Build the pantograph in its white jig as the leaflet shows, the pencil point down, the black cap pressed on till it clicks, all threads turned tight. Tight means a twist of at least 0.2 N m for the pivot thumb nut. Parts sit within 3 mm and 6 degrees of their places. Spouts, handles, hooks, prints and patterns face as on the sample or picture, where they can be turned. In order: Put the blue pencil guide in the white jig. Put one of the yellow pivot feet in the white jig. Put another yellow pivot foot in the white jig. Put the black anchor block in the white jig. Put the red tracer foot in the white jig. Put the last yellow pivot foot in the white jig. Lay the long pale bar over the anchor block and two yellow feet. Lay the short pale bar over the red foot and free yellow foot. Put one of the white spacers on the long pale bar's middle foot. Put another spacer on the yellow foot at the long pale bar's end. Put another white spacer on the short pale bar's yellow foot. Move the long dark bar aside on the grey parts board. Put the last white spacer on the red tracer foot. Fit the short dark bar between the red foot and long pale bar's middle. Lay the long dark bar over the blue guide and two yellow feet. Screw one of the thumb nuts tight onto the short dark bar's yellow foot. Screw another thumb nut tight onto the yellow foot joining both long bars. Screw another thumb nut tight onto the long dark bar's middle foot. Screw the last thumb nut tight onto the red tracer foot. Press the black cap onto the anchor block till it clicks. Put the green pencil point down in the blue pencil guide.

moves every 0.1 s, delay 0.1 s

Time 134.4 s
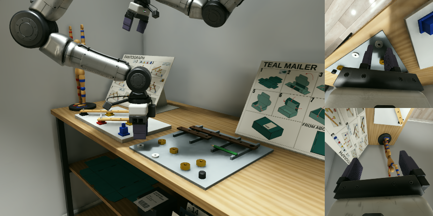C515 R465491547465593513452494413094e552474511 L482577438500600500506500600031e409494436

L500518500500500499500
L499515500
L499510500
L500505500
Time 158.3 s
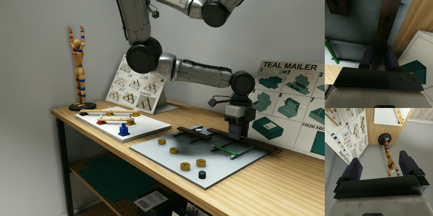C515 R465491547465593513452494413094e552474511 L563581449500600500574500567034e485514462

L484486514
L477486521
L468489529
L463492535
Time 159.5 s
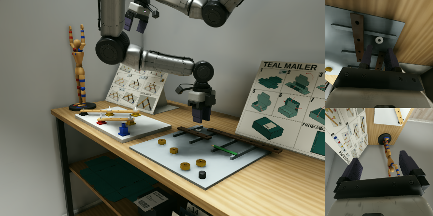C515 R465491547465593513452494413094e552474511 L535575474500600500575500567034e456507476

hold
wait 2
L500503500
L500507500
L499513499
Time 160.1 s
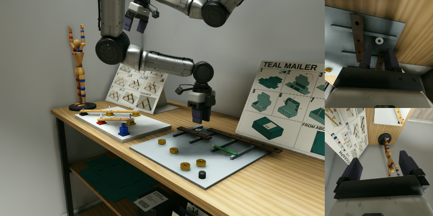C515 R465491547465593513452494413094e552474511 L535576474500600500575500567034e456507476

L499517499
L500517500
L500514500
L500510500
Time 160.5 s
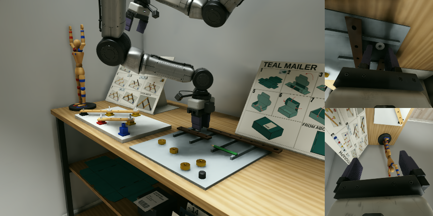C515 R465491547465593513452494413094e552474511 L534582473500600500575500567034e458508474

L500505499
L500502500
hold
hold
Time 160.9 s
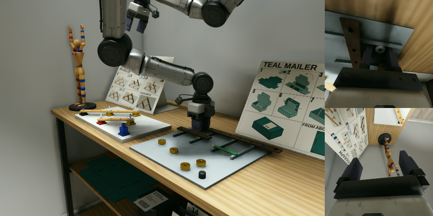C515 R465491547465593513452494413094e552474511 L535585473500600500575500567034e458509473

L500499500500500500467
hold
L500500500
hold
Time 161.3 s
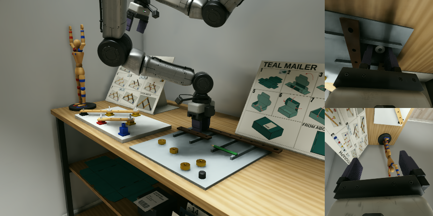C515 R465491547465593513452494413094e552474511 L535585473500600500575500567027e458509473

hold
hold
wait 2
L500497500
L500493500
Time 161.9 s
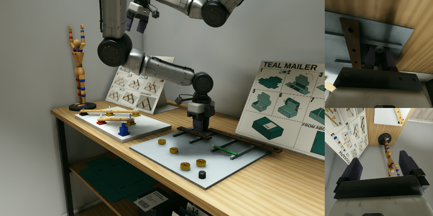C515 R465491547465593513452494413094e552474511 L535585473500600500575500567020e458509473

L500486501
L499480501
L495475501e490493510
L489472502
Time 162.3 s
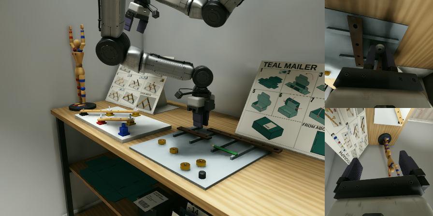C515 R465491547465593513452494413094e552474511 L534578474500600500575500567020e456508475

L478475505
L466481507
L453488509
L444493511
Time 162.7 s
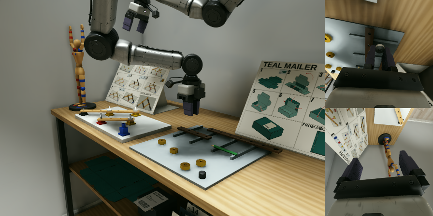C515 R465491547465593513452494413094e552474511 L523568475500600500575500566020e446503478

L438496513
L436498514
L436498514
L436498513
